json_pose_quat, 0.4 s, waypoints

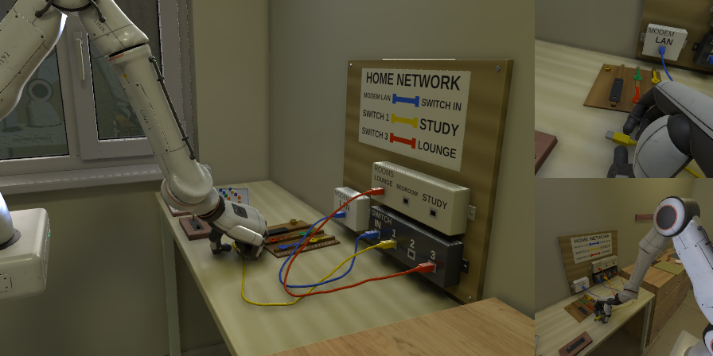R 601 63 -3, 4 46 -89, 100 -10 -1, 12, tips 25 43 154, 25 90 155, 9 62 104, -14 57 93, -30 56 84. Base. Camera 262 -917 462, 38 89 -26, 92 -40 0
{"arm": {"position": [0.601, 0.063, -0.003], "rotation": [0.161, -0.721, -0.651, -0.172], "gripper": 0.012, "thumb": [0.025, 0.043, 0.154], "index": [0.025, 0.090, 0.155], "middle": [0.009, 0.062, 0.104], "ring": [-0.014, 0.057, 0.093], "little": [-0.030, 0.056, 0.084]}, "base": [0.000, 0.000, 0.000]}

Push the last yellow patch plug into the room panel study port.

{"arm": {"position": [0.601, 0.063, -0.004], "rotation": [0.162, -0.722, -0.651, -0.171], "gripper": 0.000, "thumb": [0.025, 0.055, 0.151], "index": [0.026, 0.081, 0.152], "middle": [0.009, 0.062, 0.097], "ring": [-0.014, 0.057, 0.086], "little": [-0.029, 0.057, 0.078]}}
